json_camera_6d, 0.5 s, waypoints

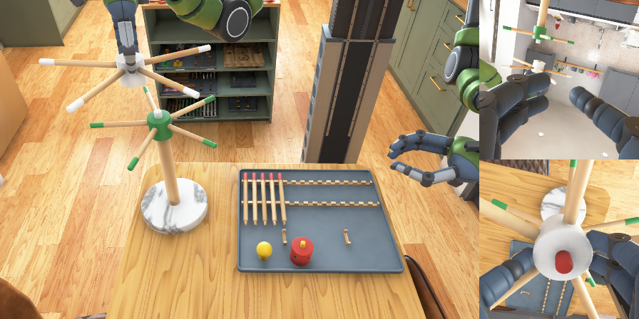R -208 -192 701, -5 74 67, -28 -65 70, 42, tips 0 -28 144, 12 31 147, -12 31 147. L 293 -3 678, -98 -2 21, -15 77 -62, 17, tips 0 18 145, 12 -16 146, -12 -16 146. Base. Camera 1762, 0 -72 -69
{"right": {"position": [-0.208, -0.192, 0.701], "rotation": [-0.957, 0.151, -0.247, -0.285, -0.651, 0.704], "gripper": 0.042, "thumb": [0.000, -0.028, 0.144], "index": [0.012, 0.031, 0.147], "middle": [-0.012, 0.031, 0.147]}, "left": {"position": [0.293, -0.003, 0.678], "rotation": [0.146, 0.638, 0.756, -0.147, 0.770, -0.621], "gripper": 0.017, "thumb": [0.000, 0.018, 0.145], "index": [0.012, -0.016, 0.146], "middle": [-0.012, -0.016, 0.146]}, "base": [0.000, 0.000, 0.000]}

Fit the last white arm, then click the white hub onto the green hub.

{"right": {"position": [-0.217, -0.193, 0.705], "rotation": [-0.958, 0.153, -0.243, -0.283, -0.648, 0.707], "gripper": 0.027, "thumb": [0.000, 0.000, 0.133], "index": [0.012, 0.005, 0.138], "middle": [-0.012, 0.005, 0.139]}, "left": {"position": [0.284, -0.006, 0.680], "rotation": [0.152, 0.639, 0.754, -0.147, 0.769, -0.622], "gripper": 0.018, "thumb": [0.000, 0.018, 0.145], "index": [0.012, -0.016, 0.146], "middle": [-0.012, -0.016, 0.146]}, "base": [0.008, 0.035, 0.000]}
